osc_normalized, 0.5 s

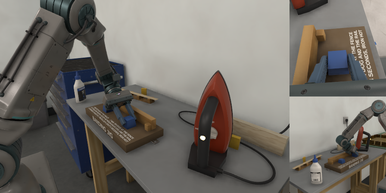R 458 47 54, 0 -76 -64, -100 0 0, 38. Base. Camera 159 -467 364, 56 76 -34, 80 -60 -2

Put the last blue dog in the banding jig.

[0.000, 0.002, -0.034, -0.013, 0.002, -0.001, 0.49, 0.000, 0.000, 0.000]
